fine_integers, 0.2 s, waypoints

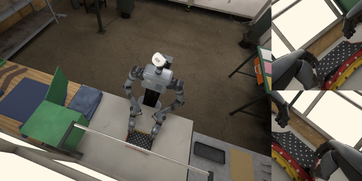R 577 -62 884, 52 11 -84, 83 17 54, 41, tips 17 18 124, 26 75 125, 6 76 125, -15 76 121. L 559 140 886, 52 -7 -85, -85 8 -53, 41, tips 17 -18 124, 26 -76 125, 6 -76 125, -15 -76 121. Base. Camera 927 35 2290, -50 -14 -86, -35 94 5
57710,-6202,88354,17176,21103,6176,4104,1702,1826,12355,2613,7548,12484,560,7613,12464,-1517,7586,12121,55865,13969,88590,-18213,20197,-5850,4126,1678,-1810,12351,2615,-7571,12492,560,-7602,12468,-1520,-7617,12091,0,0,0

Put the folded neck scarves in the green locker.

55306,-6335,88837,17172,21100,6180,4174,1702,1711,12352,2629,7640,12481,560,7706,12461,-1530,7677,12117,53461,13817,88995,-18221,20202,-5845,4212,1679,-1701,12349,2631,-7658,12490,560,-7695,12465,-1533,-7710,12088,1,0,3
